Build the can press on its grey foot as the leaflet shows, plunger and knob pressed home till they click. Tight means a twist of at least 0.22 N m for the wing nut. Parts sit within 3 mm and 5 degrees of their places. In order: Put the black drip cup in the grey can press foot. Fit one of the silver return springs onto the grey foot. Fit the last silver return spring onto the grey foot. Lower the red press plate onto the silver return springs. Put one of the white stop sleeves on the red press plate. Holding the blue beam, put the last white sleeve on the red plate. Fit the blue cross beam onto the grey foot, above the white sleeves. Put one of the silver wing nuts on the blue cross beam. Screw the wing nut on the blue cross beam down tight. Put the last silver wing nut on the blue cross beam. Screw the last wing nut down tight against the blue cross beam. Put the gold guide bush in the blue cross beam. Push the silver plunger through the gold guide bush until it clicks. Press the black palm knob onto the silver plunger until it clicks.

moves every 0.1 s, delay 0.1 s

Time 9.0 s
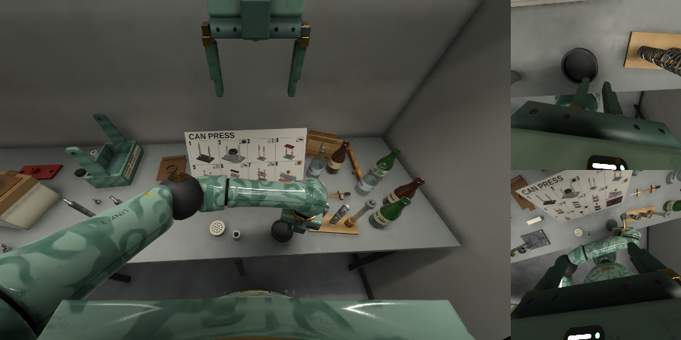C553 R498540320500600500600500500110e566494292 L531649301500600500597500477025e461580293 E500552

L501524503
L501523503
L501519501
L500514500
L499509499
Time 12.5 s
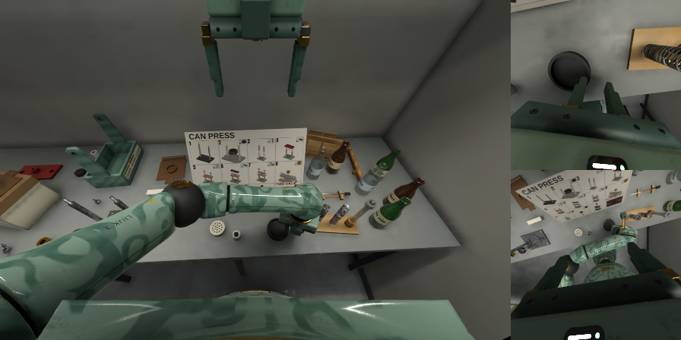C553 R498540320500600500600500500110e566494292 L531654302501600501593499463033e462583290 E500552

L494490490500537500500
L494492491500536500495
L495497493500530500500
L497505495500518500500
L498511496499507500500
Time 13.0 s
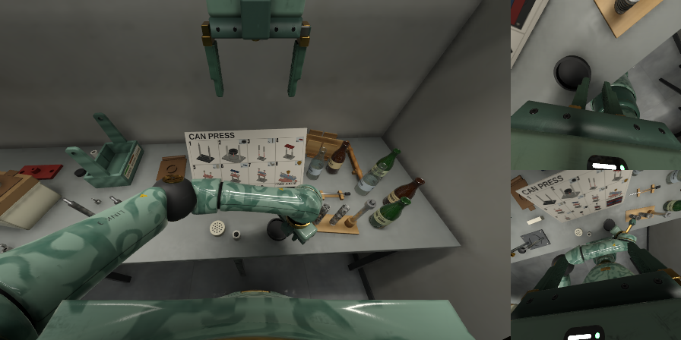C553 R498540320500600500600500500110e566494292 L528651297501600500555499417025e457582293 E500552

hold
L500502499
hold
hold
L494505502501500501500
L488511504
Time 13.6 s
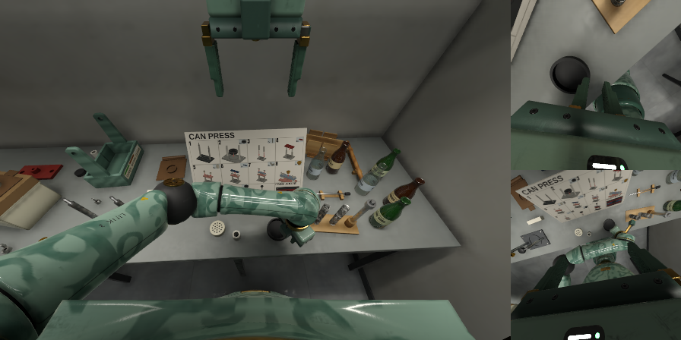C553 R498540320500600500600500500110e565494292 L528654297501600499553499415025e457583292 E500552

L489514503
L494514502
L498513501
L500511500
L500506499
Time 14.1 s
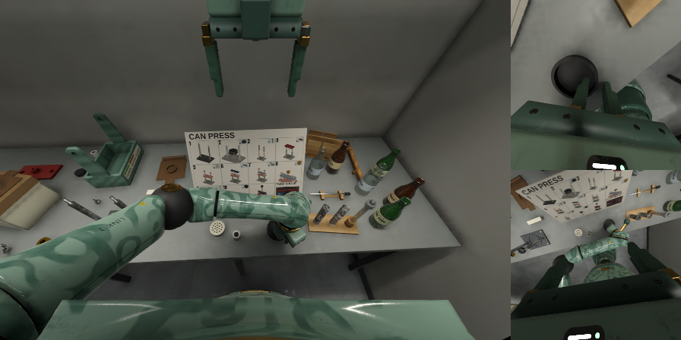C553 R498540320500600500600500500110e565494292 L524661298500600500552500415025e454586290 E500552

L500502500501500500500
hold
L500499500500500500475
hold
hold
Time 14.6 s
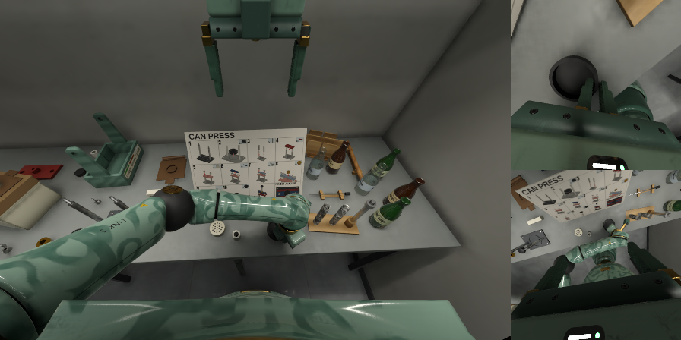C553 R498540320500600500600500500110e565494292 L524662298500600500552500415005e455587290 E500552

hold
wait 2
L500487499
L497474499
L480467500500501501500
L463466501500502501500
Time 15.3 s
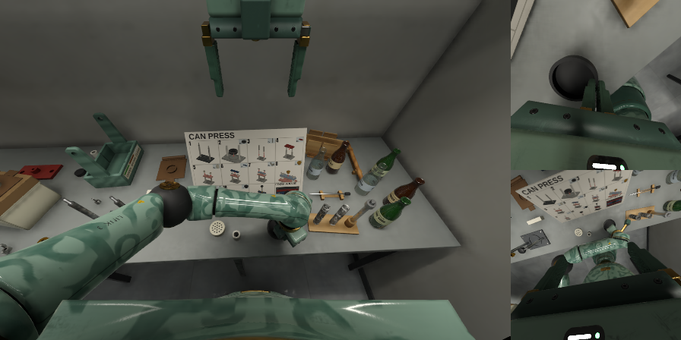C553 R498540320500600500600500500110e565494292 L523657298500600501553500415005e453585292 E500552

L450469501499503500500
L444472501499504501500
L442474501499504501500
L442475501499504501500
L441475501499504501500
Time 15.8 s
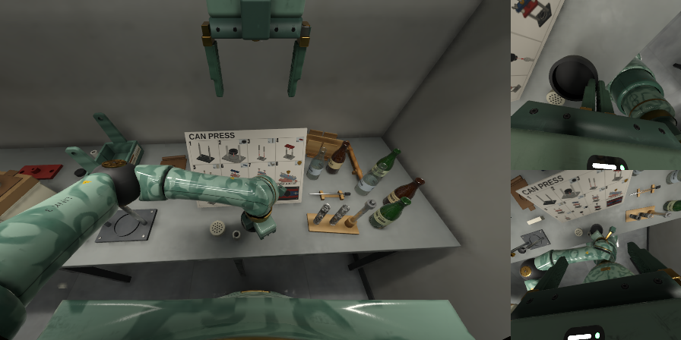C553 R498540320500600500600500500110e566494292 L498640299501600501548500412005e426575299 E500552

L441474501500504501500
L442474501500504501500
L442474501499503501500
L442474501499503501500
L442475501500504501500
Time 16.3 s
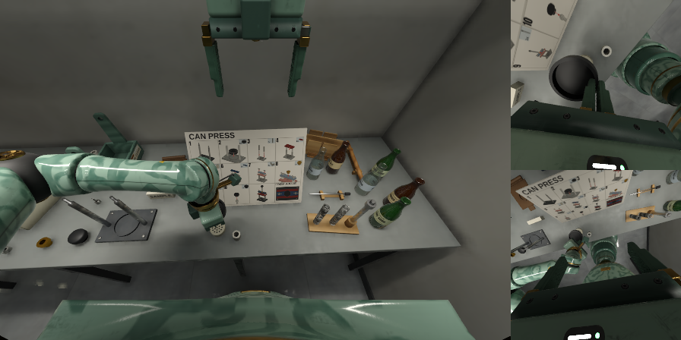C553 R498540320500600500600500500110e566494292 L466626300500600501541500409005e395562291 E500552

L442474502500504501500
L442474502500504501500
L442474502500504500500
L442474502500504500500
L442475501500504501500
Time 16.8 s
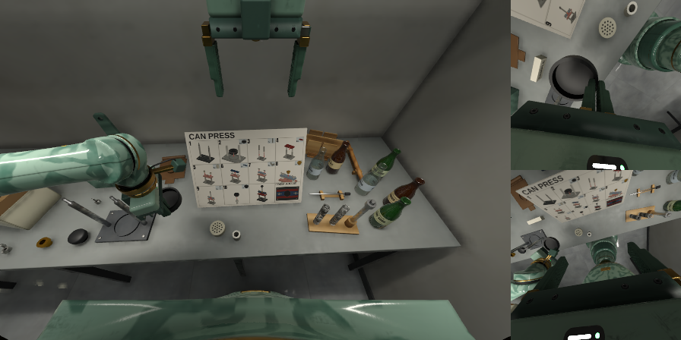C553 R498540320500600500600500500110e566494292 L435612301501600501535501406005e371549268 E500552

L442475502500504501500
L442474502500503501500
L441474502500503501500
L441476502500504501500
L442481502500505501500
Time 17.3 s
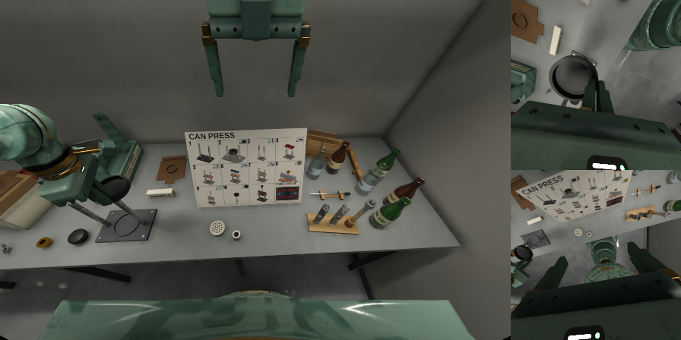C553 R498540320500600500600500500110e566494292 L404598302500600501528501404005e361541243 E500552

L450498502
L463515501500502500500
L480523501
L493522500500500501500
L500513500
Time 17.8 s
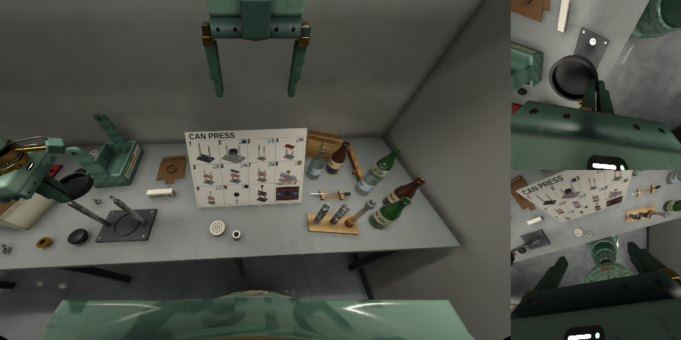C553 R498540320500600500600500500110e566494292 L381599303501600500523500403005e360539234 E500552

L501504499
hold
hold
L500511500
L500523499
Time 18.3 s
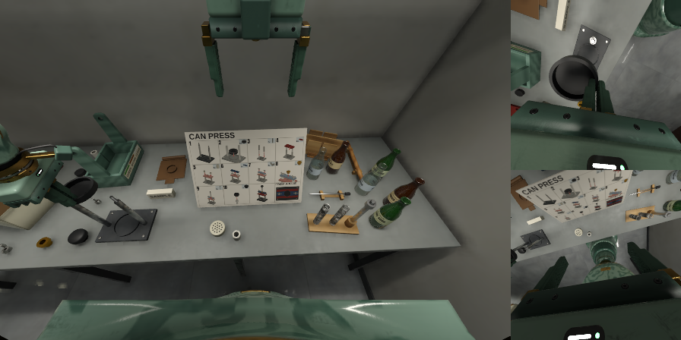C553 R498540320500600500600500500110e566494292 L381603303500600500523500403005e360540234 E500552

L500532499
L501537499
L501540498
L500540498
L500539499
